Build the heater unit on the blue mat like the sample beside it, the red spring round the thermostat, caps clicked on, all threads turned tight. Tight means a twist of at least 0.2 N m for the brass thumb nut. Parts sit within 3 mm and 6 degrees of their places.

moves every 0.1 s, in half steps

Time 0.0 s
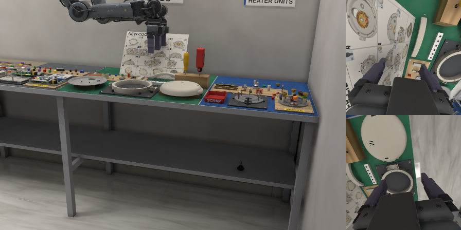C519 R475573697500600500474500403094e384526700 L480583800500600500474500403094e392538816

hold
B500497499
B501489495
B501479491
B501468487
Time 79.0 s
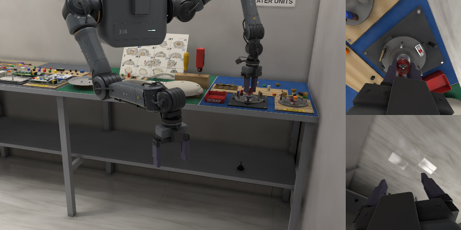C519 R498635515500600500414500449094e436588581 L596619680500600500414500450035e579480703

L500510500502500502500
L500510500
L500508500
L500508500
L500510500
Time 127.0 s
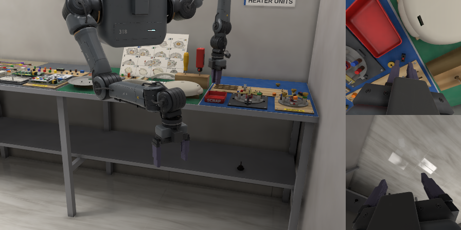C519 R498635515500600500414500449094e436588581 L557618714499600500446500584023e564473723

L502502500
hold
L500500500
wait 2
L500520500500496500500
L500540500500494500500
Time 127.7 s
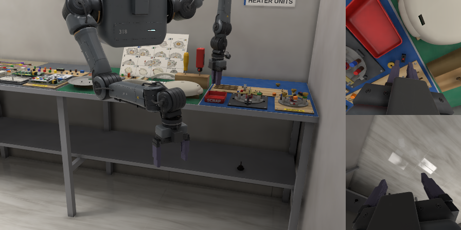C519 R498635515500600500414500449094e436588581 L558620714499600500445500583023e565475724

L500548500500494500500
L500546500
L500536500
L500522500
hold
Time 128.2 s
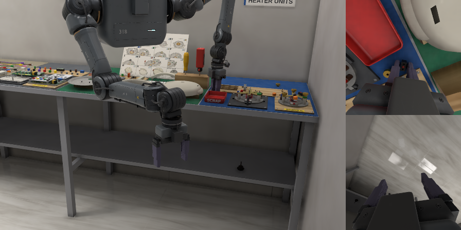C519 R498635515500600500414500449094e436588581 L558630714499600500443500582023e571486726

L500502500
L500500500500500500484
hold
hold
hold
hold
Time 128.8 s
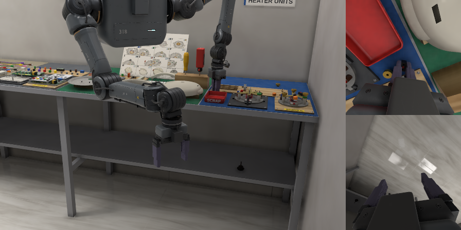C519 R498635515500600500414500449094e436588581 L558631714499600500443500582014e571487726

hold
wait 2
L500474500
L504448498500496500500
L523434487500482500500
L548432470500466500500
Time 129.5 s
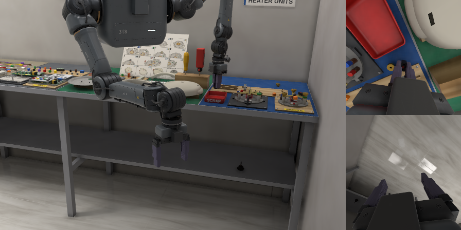C519 R498635515500600500414500449094e436588581 L560621712500600500438500578014e566476724

L574456452502446500500
L595484439502430500500
L604498431500424500500
L606500431500424500500
L597498435500428498500
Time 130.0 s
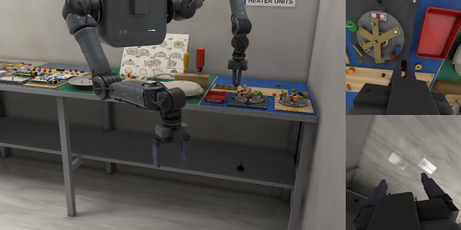C519 R498635515500600500414500449094e436588581 L585615696499600500404499526014e567477722

L587498442500434498500
L574500452500444498500
L560500461500456500500
L541498472500468500500
L527500483500480498500
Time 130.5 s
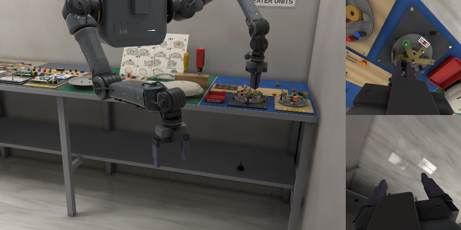C519 R498635515500600500414500449094e436588581 L603614684499600500402499478014e574487722

L512500493500490498500
L504500498
hold
hold
hold
L500502500
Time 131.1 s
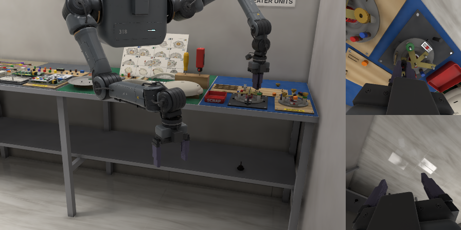C519 R498635515500600500414500449094e436588581 L605614683500600500403500474014e574488722

L500506500
L500510500
L500510500
L502508500
L502508500
